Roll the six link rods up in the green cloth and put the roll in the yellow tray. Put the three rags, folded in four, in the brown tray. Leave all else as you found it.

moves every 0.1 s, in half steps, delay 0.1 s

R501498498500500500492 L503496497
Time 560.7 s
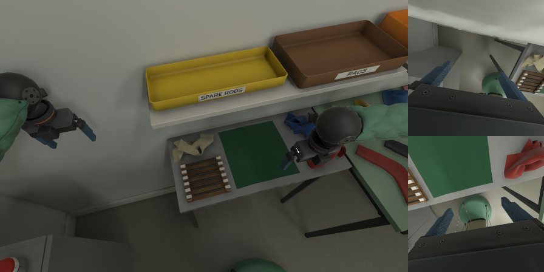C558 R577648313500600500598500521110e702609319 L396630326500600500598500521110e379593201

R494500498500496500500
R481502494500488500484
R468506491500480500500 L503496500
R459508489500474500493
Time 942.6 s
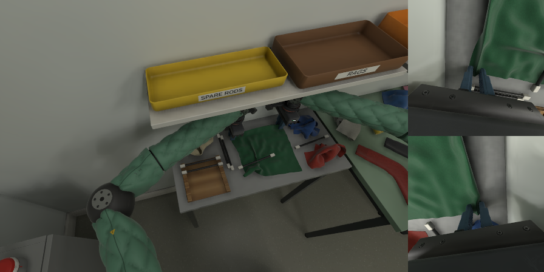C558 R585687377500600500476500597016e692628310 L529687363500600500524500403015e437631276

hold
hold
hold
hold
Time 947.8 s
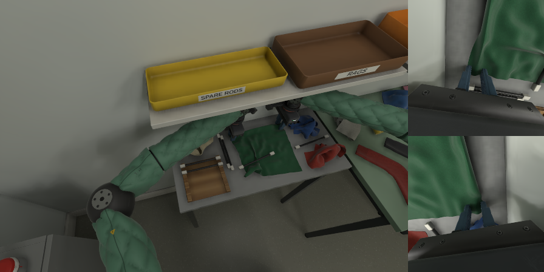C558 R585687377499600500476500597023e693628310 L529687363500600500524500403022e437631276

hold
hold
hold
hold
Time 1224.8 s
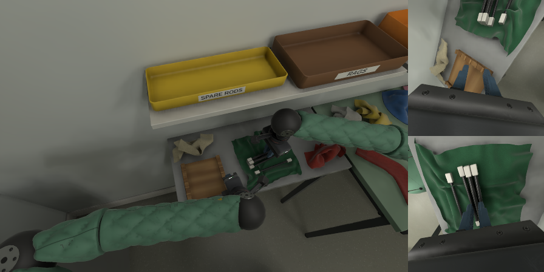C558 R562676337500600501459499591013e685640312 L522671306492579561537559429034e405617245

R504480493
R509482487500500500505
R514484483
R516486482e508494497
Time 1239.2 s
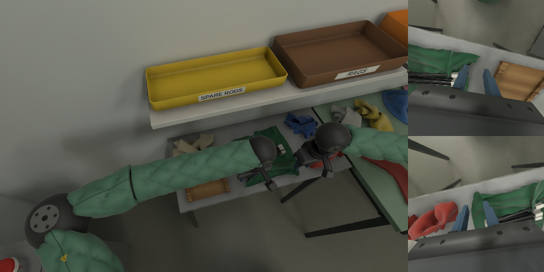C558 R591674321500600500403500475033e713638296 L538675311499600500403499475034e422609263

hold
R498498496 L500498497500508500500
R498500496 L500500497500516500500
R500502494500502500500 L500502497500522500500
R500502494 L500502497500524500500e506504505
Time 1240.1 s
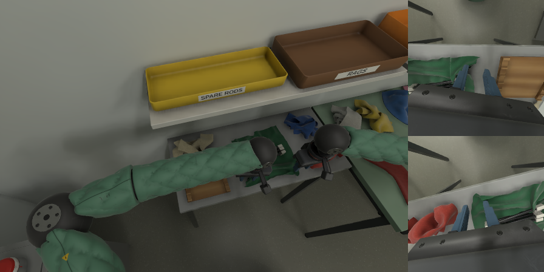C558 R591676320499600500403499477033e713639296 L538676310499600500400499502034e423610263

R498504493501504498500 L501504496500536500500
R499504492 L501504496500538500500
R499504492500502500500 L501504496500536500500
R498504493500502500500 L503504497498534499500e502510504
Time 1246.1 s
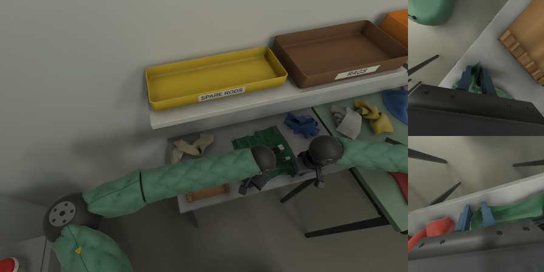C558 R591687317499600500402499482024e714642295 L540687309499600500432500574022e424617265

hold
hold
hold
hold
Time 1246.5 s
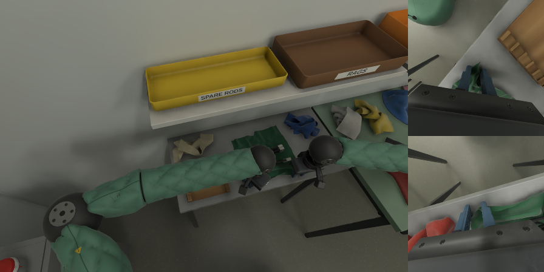C558 R591687317499600500402499482024e714642295 L540687309499600500432500574022e424617265

hold
hold
hold
hold
hold
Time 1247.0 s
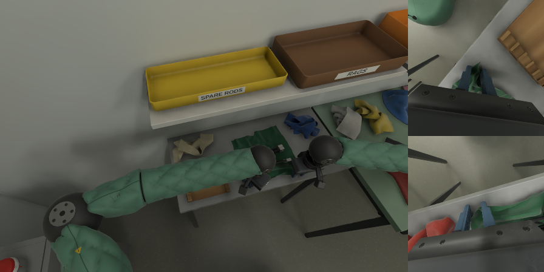C558 R591687317499600500402499482024e714642295 L540687309499600500432500574022e424617265

hold
hold
hold
hold
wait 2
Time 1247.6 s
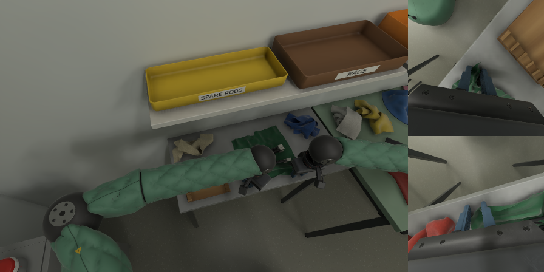C558 R591687317499600500402499482024e714642295 L540687309499600500432500574022e424617265

hold
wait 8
R498500499501500498494 L498502496500500500490
L498502496500500500490
hold
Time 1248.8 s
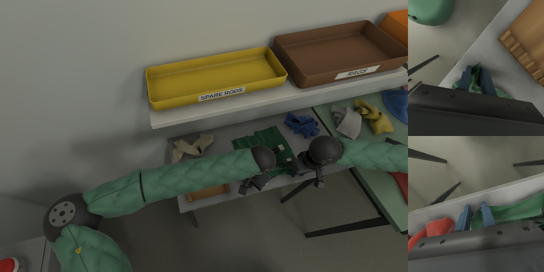C558 R590687318499600501402500482018e714642295 L540687309499600500432500574018e424617265

L498502499500500500497
L498502499500500500504
hold
hold
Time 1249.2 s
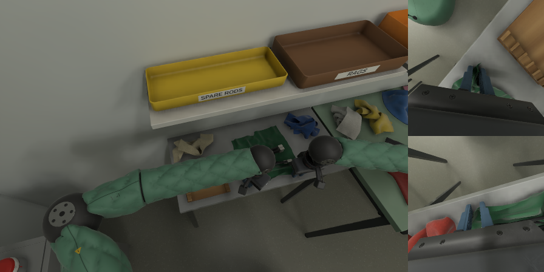C558 R590687318500600501402500482018e714642295 L540687309500600500432500574016e424617265

hold
hold
hold
hold
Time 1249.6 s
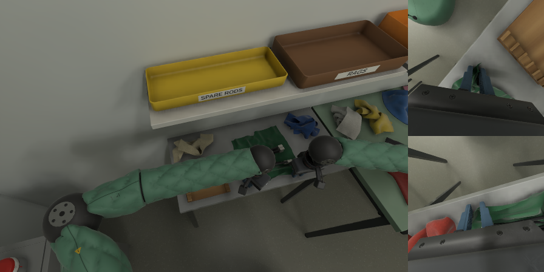C558 R590687317500600501402500482018e714642295 L540687309500600500432500574016e424617265

hold
hold
hold
hold
hold
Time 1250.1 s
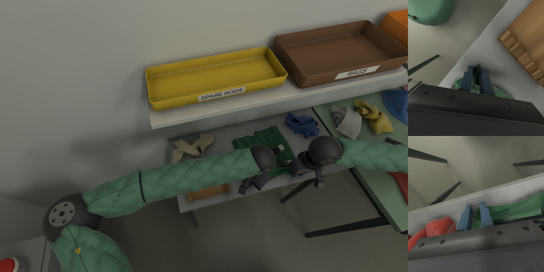C558 R590687317500600501402500482018e714642295 L540687309500600500432500574016e424617265

hold
hold
hold
hold
hold
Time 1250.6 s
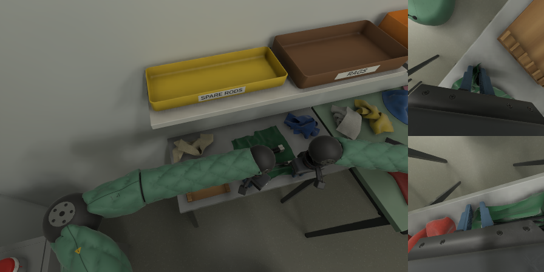C558 R590687317500600501402500482018e714642295 L540687309500600500432500574016e424617265

hold
hold
hold
hold
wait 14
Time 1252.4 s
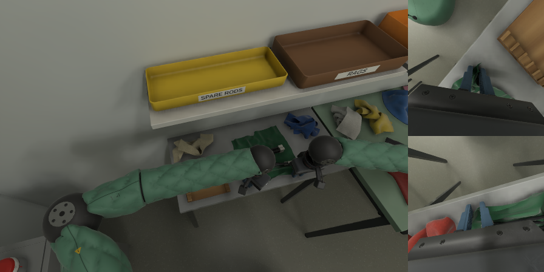C558 R590687317500600501402500482018e714642295 L540687309500600500432500574016e424617265

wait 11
R500500497498502499491 L500502497500500500492
R500500497498502499491 L500502497500500500492
R498500499500500500491 L498502496500500500492
hold
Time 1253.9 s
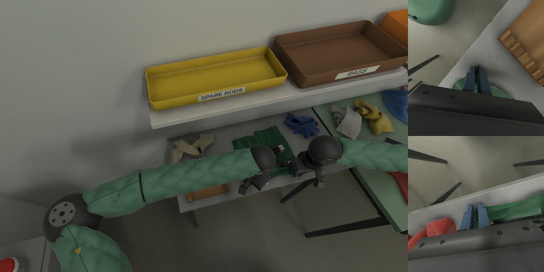C558 R590686317500600500402500483011e714642295 L540687309500600500432500574007e424617265

R500500497 L498502499500500500503
R500500497500500500497 L498502499500500500497
hold
L497502497500500500497
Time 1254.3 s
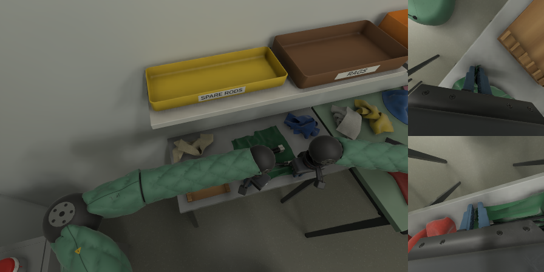C558 R590687317499600501402499482009e714642295 L540687309500600500432500574002e424617265

hold
R498500499498500499495 L500502497500500500495
R498500499498500499495
hold
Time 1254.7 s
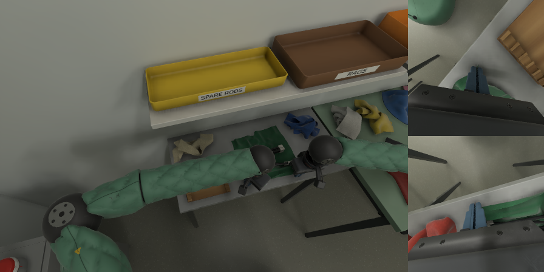C558 R590687318499600500402499482002e714642295 L540687309500600500432500574002e424617265

hold
hold
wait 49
R500494497502502501500 L497496497502496501500
R500488500503506503500 L498492499503492500500
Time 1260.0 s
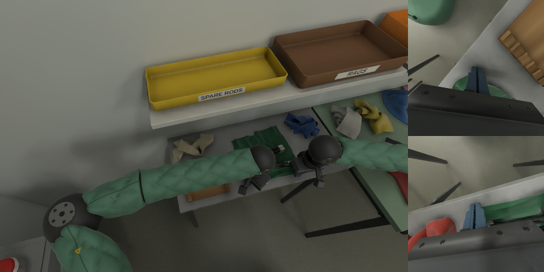C558 R590686318499600500402499482002e714642295 L540687309500600500432500574002e424617265

R502482501502508504500 L500486497504488498500
R502478504502508504500 L500482497505486497500
R502476504502508504500 L500480497505484497500
R502476504503510505500 L500480500505484497500e501492498
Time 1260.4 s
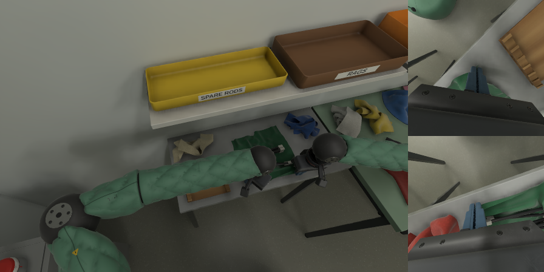C558 R591683319496600502401496488002e716641294 L541684309501600503425498566002e423616264

R502478504503512505500 L500482500505482497500
R503480505500512506500 L500482500505480497500
R500480506500512506500 L500484500504480495500
R500482506500512506500 L500484500504478495500
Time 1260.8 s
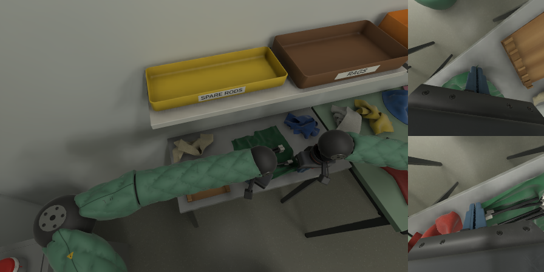C558 R592679320492600503400492497002e718641292 L541681310503600507417498556002e422614263

R499484507500514506500 L500486500504474495500
R499484507500516506500 L500486500504472495500
R499484507499518507500 L502486501504468493500
R501484508499520507500 L502486501504468493500
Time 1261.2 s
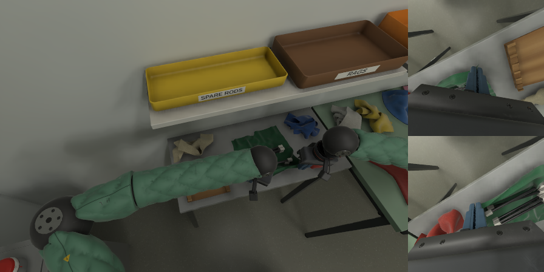C558 R592677322489599504401489506002e719640291 L541678310504599510409500540002e421614262

R499484510499520507500 L499486502504466493500e495500496
R499484510500520506500 L500486503504464493500
R499484510500520506500 L500486503504464493500
R499486510499520507500e505494497 L500486503504464493500
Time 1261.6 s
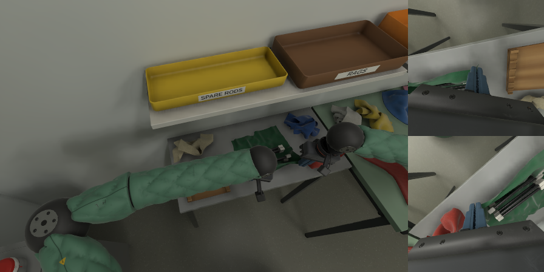C558 R592673324484599506404483522002e720640290 L541676311507599514401505513002e420613261

R498486509499520507500e505498497 L499486504504466493500
R499486507501520508500e504500495 L499486504505466491500
R499486507500518506500 L499488502504468493500
R499488507500516506500 L499490502504470493500
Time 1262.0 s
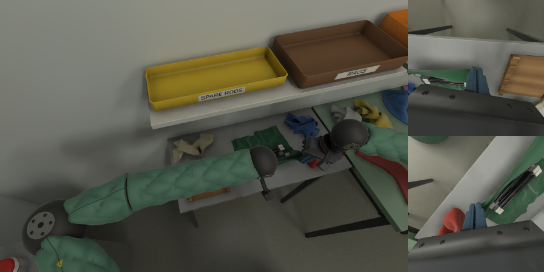C558 R592672326480598507408479534002e722639289 L541674312508598518401510492002e419613260

R498488509499516504500 L499490502502474494500
R499490507499514504500 L499492502502476494500
R499490504500512503500 L499492502503480497500
R500492503500508503500 L498492499503484497500
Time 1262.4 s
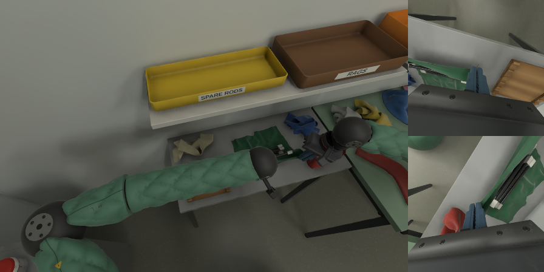C558 R592670328478597509413476543002e722639288 L542672313509597522404514474002e418613260

R502494501502504501500
hold
hold
hold
